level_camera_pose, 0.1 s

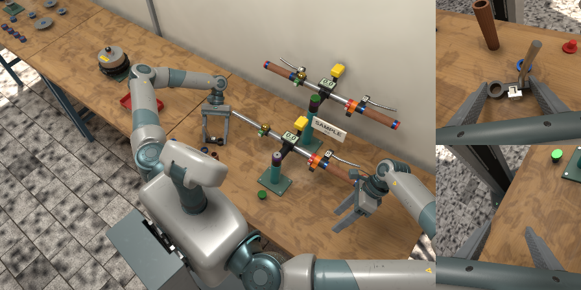R 298 1109 443, -47 86 -19, 31 36 88, 71. L -131 1261 905, -12 71 -70, -99 0 17, 84. Base. Camera 1279, -8 82 57, 100 9 0
R574777361453586481531536588071 L467815476488571430401500517084 B500500500

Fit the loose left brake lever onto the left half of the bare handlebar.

L467814476488571430401500516074
